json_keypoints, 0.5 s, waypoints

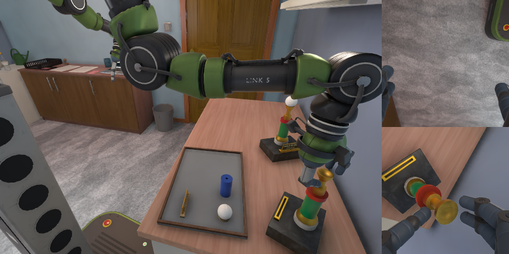R 188 -735 218, 39 -33 -86, 67 -55 51, 36, tips 0 -27 145, 12 26 147, -12 26 147. L 631 291 223, 0 0 -100, -100 0 0, 126, tips 0 75 145, 12 -74 147, -12 -74 147. Base. Camera -232 -612 535, 77 39 -50, 44 -90 -2
{"right": {"points": [141.4, -695.7, 321.1, 169.3, -719.5, 203.4, 206.8, -750.4, 232.1], "thumb": [0.0, -27.2, 145.2], "index": [11.5, 26.2, 146.9], "middle": [-11.5, 26.4, 146.9]}, "left": {"points": [631.7, 290.7, 342.7, 558.3, 290.7, 223.0, 704.4, 290.8, 222.5], "thumb": [0.0, 75.2, 145.4], "index": [11.5, -74.1, 146.5], "middle": [-11.5, -74.1, 146.5]}, "base": [0.0, 0.0, 0.000]}

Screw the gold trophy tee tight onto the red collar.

{"right": {"points": [134.6, -764.4, 322.6, 165.8, -749.2, 204.3, 209.7, -726.9, 232.3], "thumb": [0.0, -27.3, 145.1], "index": [11.5, 26.3, 146.9], "middle": [-11.5, 25.6, 146.8]}, "left": {"points": [631.6, 290.5, 342.8, 558.4, 290.4, 223.0, 704.5, 290.5, 222.7]}}
